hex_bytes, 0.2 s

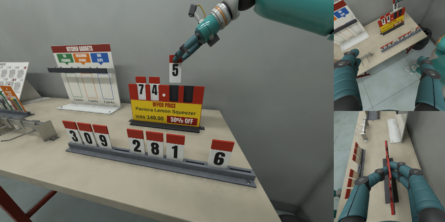R 35 -18 433, -73 65 22, 28 -1 96, 0, tips 0 -8 145, 12 6 147, -12 8 146. L -332 -228 67, 37 76 53, 72 13 -69, 126, tips 0 75 145, 12 -74 147, -12 -74 147. Base. Head -5 23. Camera 1054, 0 39 92, 100 0 0

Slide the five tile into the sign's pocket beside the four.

8007FE80E7F37FB81DFFF800800800800800800800800800800800800800800800000800800800800800800800800800800800800800800
